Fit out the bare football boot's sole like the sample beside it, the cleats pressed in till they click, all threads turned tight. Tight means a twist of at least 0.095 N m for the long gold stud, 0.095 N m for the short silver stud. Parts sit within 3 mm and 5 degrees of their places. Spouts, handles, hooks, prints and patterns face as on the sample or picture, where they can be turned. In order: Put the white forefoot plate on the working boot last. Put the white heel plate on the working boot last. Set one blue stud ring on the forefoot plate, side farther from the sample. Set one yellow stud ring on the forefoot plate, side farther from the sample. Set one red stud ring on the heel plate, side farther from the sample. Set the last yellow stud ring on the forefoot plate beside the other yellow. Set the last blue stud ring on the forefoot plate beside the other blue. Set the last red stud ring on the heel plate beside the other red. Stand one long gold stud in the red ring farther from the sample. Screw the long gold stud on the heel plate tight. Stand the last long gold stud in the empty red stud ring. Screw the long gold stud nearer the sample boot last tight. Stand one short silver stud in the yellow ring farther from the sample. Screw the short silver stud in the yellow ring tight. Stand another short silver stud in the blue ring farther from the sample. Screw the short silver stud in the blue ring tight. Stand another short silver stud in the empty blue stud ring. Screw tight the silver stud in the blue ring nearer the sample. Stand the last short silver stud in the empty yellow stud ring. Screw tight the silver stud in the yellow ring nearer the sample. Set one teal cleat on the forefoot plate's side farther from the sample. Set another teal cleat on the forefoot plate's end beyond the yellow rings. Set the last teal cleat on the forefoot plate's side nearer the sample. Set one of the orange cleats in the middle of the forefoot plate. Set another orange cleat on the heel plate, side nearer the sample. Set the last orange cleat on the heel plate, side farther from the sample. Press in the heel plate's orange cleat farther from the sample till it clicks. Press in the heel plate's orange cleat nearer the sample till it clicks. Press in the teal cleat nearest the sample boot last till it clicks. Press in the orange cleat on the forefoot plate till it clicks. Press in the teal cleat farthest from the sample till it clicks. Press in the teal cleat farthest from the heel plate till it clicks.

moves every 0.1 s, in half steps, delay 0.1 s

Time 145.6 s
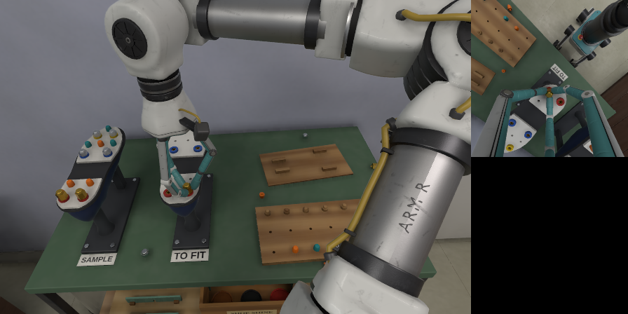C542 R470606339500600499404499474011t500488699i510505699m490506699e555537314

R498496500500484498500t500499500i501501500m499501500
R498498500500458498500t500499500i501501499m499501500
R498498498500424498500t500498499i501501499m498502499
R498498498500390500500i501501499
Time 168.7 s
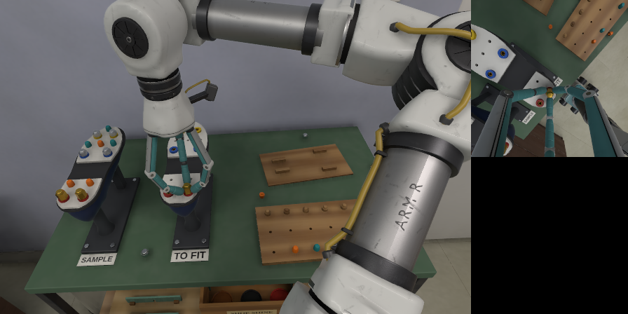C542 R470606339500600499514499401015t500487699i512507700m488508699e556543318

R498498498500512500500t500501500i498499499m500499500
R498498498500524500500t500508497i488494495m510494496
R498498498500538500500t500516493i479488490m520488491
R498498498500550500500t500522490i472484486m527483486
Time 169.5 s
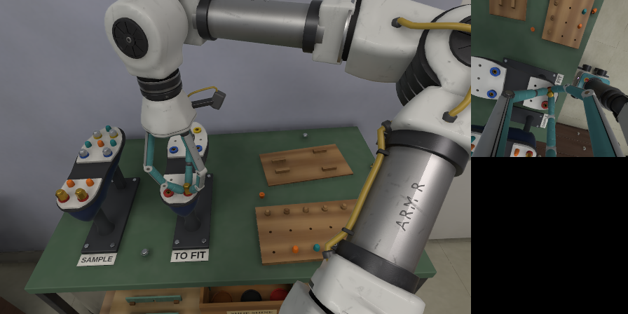C542 R470606340500600499475499403010t500490698i513503699m493509698e556541317

Rm519479489
R500496496500510500500i467493486m518477489
hold
Ri466494486m517475489
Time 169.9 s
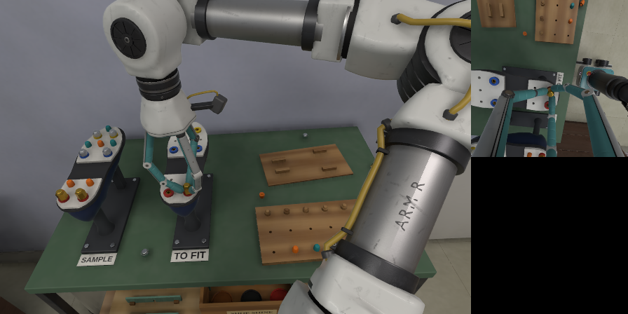C542 R470606340500600499462499408011t500490699i513502699m494510698e555539316

hold
R500498496500510500500t501520492i465496486m516474488
R500498496500528500500e502492490
R500498496500544500500t501520492i464497486m515473488
R500498496500556498500
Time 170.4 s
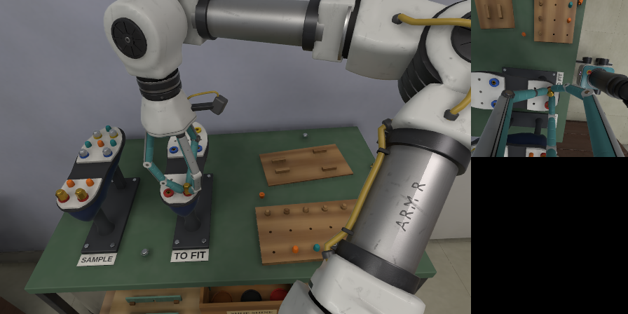C542 R470606340500600499457499410011t500490699i513502699m494510698e556539315

R500498496500550498500t501520492i463499485m514471488e502498498
Rt501520492i462500485m513470488
R498498496500518500500t501520492m513468488
Rt501521492i463502486m513467487
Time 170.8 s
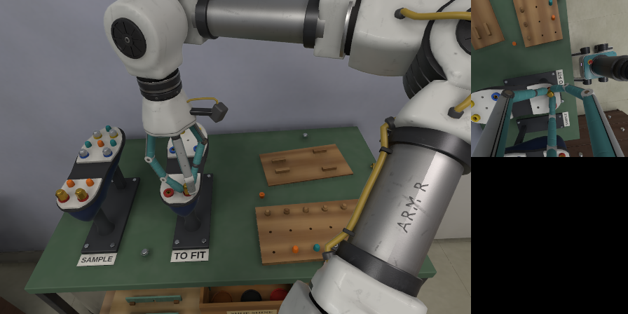C542 R470606340500600499436500423011t500489699i512501699m494511698e555537314

Rt501521492
Rt501521492m514467487
Rt501516494i474496490m515479491
R498496496t500505498i490500497m504492497
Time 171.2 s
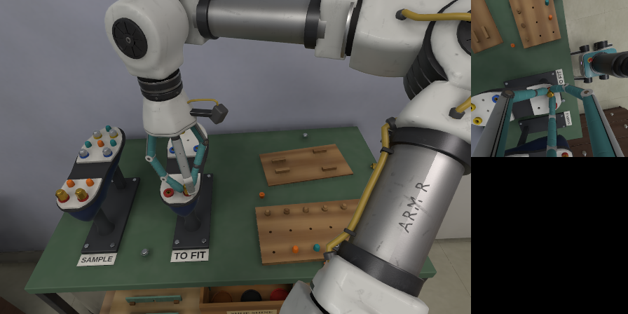C542 R470606340500600499434499425011t500489699i513500699m495511698e555537314

Rt500499500i500501500m499500500
R498496496t500499500i500502500m498500500
R498496498500500500500t500499500i501502500m498500500
Rt500498500i502502500m498500500
Rt500496500i504505500m495500500
Rt500496500i503507500m493498500
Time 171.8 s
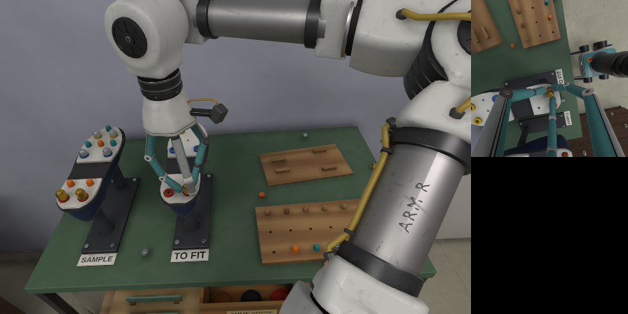C542 R470606339500600499433499425018t500486699i515502699m492513699e555537314

Ri501505500
Ri499503500m497498500
Rt500499501m498498501
hold
Ri500501500
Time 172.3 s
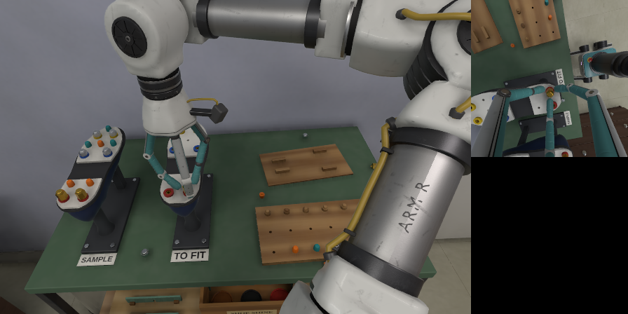C542 R470606340500600499433499425025t500481700i516509699m484510700e555537314

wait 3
R498496496500474500500
R498496496500448500500
R498498498500420500500
R498498498500404500500
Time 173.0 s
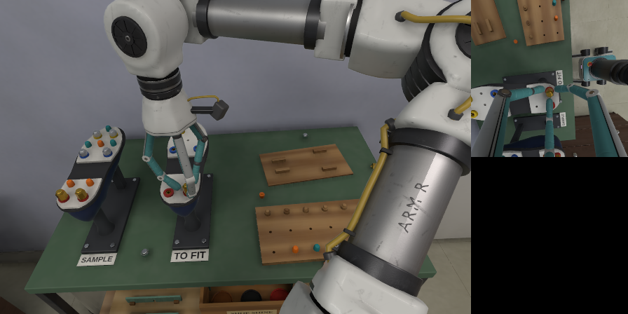C542 R470605339500600499446499416025t500481700i516509699m484509700e556538315

R498498498500402500500e505530520
R498498498500408502500
R498498498500436500500
hold
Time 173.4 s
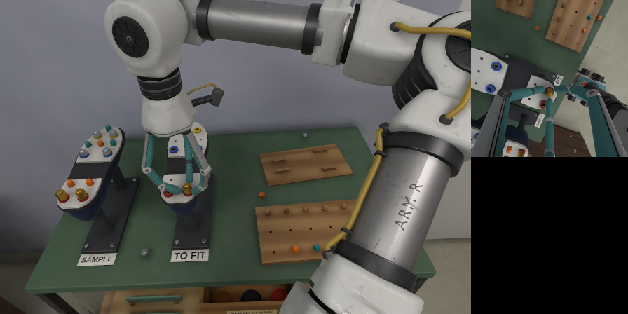C542 R470605339500600499495499400025t500481700i516509699m484509700e556543318

R498498498500486500500
hold
hold
hold
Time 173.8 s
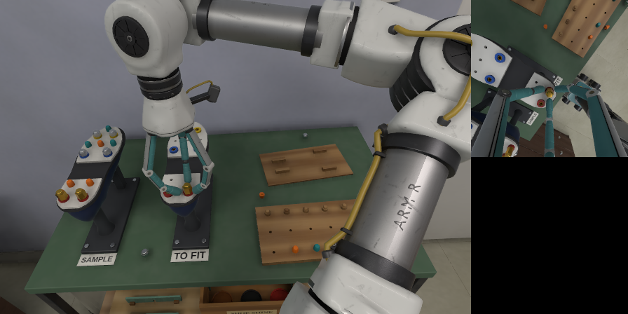C542 R470605339500600499505499400025t500481700i516509699m484509700e556544319

R496498498502504500500t500506500i496498501m505497500
R496498498502506500500
R498498498500508500500t500506500i496498500m505497500
R498498498500510500500t500506500i495497500m505497500
R498498498500510500500t500502500i495497500m501500500
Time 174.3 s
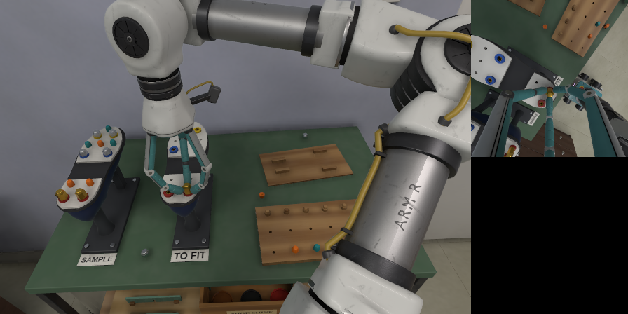C542 R470605339500600499503499400015t500487700i513507700m488507700e556544319

R498498498500512500500t500503499i498499499m503498499
R498498498500526500500t500511495i488493494m513492494
R498498498500542498500t500518492i480489490m521487490
R498498498500554498500t500517493i480489491
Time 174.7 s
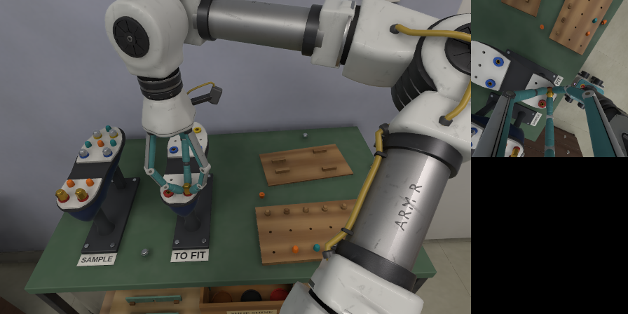C542 R470606339499600499496499400012t500489700i511506700m489507700e556543319

R498496496500556498500m519486491
R498496496500542500500t500518494i476489490m521483490e502488488
Rt500520492i472489488m522481488
Rt500522491i468489486m523478487
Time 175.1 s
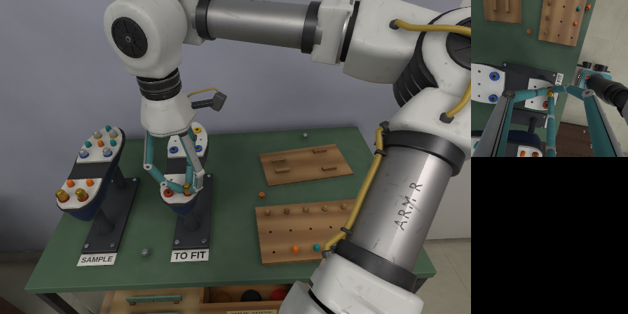C542 R470606340500600499468499405011t500490699i513504699m492509699e556541317

Ri468491486m522478487
Rm522477487
Ri468492486m521477487
R500496496500512500500
R500498496500534498500i467493486m521476487
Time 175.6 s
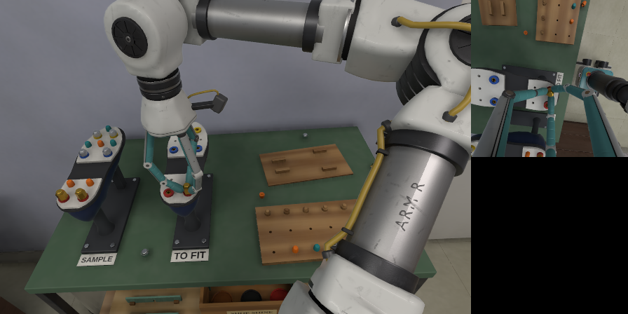C542 R470606340500600499464499407010t500490699i513503699m493508699e556540316

R500498496500542498500
Ri466494486m520474487
R500498496500518500500i465496486m518472487
hold
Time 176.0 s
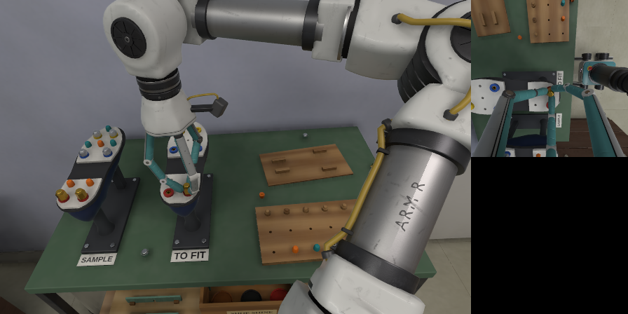C542 R470606340500600499449499414011t500490699i514502699m494509699e555539315

Rt501522491i464498486m517471487
Rt501522491i463498485m516470487
R498498498500500500500
Rt501522491i462499485m516468486
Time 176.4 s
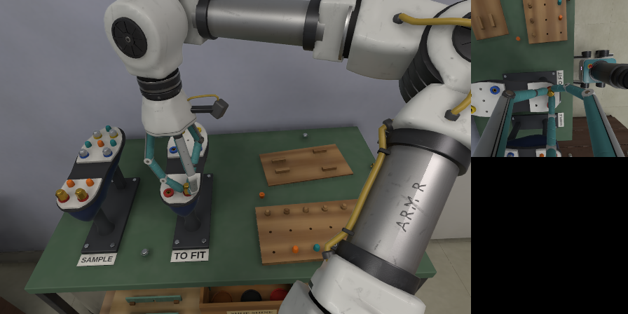C542 R470606340500600500446499416011t500490699i514503699m494509699e556539315

hold
Rt501522491i462501485m516467486
Rt501519493i467499488m514472489
R500498496t500508497i487498496m507490496
R500496496t500499500i500500501m499500500
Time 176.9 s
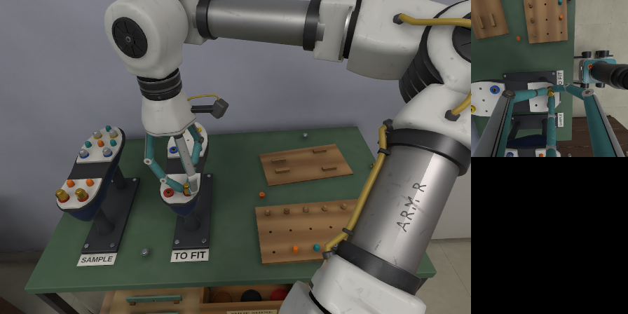C542 R470606340499600499447499415013t500489699i515503700m493510699e556539315

R500496494t500499500i501501500m499500500
R500496494500502498500t500499500i501501500m498500500
Rt500498500i501502500m498500500
Rt500496500i503503500m495501500
R500498496t500494500i503505500m493500500
Ri500504500m494499500
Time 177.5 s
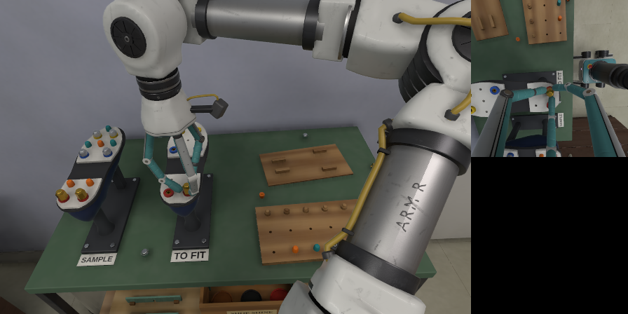C542 R470605339500600499446500416019t500485700i517505700m490511699e555539315

Rt500498500
Ri498501500
Rm499499500
hold
R498496498
hold
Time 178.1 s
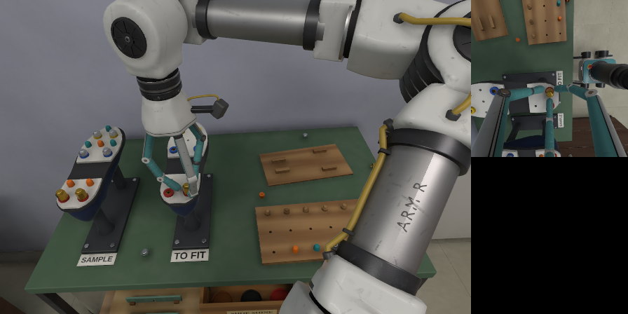C542 R470606339500600499446500416025t500481700i516509700m484509699e555539315

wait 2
R506478502500498502500t500499500i501501500m499501500
R520462507500496504500
R555460520502488508500
R589474533504482512500
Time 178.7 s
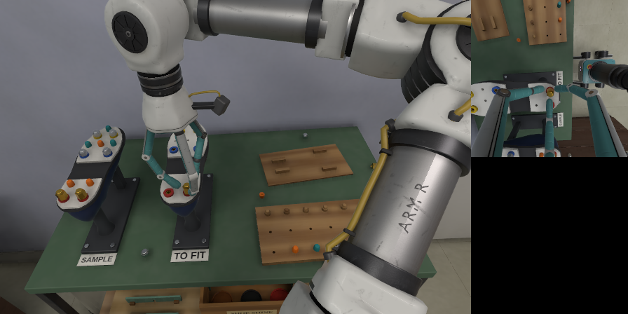C542 R471603340499600499447499415027t500480700i517509700m483510699e556539315

R617496542505476516500e608574452
R630510549505474518500e614588444
R636518549507474518500e608590436
R636522551507474518500e596588433
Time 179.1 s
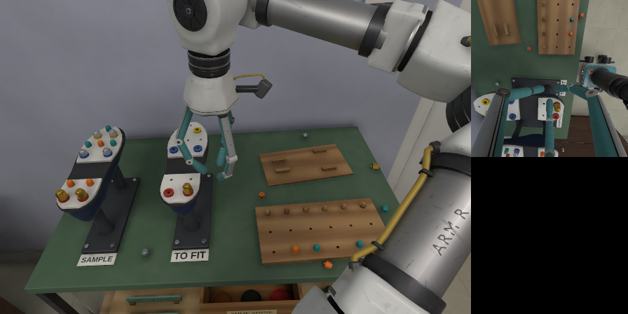C542 R487601346491600501457497410027t500480700i517510700m483510699e571548308

R636522551509474518500
R634524551509474516500
R634524551509474516500
R634526549511474516500
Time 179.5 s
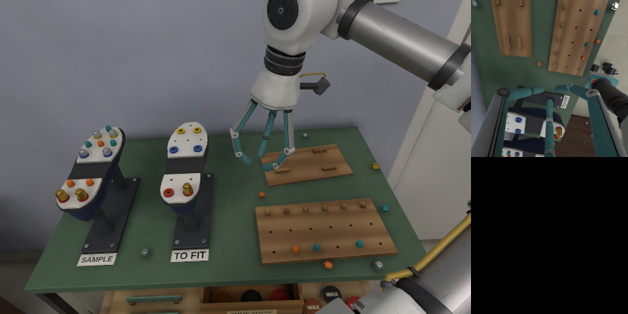C542 R508605355480598503471497404027t500480700i517510700m483510699e586562297

R634528549511474516500
R634532549513474516500e534556451
R632536551513474516500e527548459
R632540549513474516500e521540467
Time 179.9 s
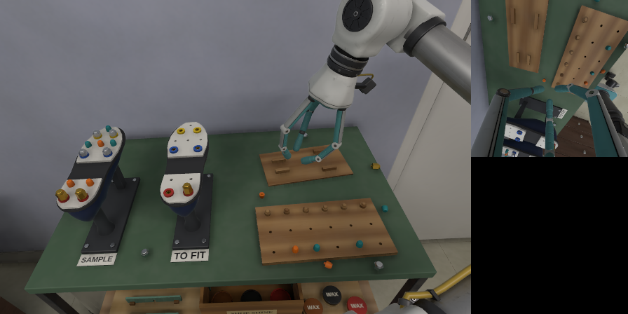C542 R529609363470595505485500401027t500480700i517510700m483510699e593573288

R630544549513474516500
R630546549515474517500
R628546549517474517500
R630548549517476517500
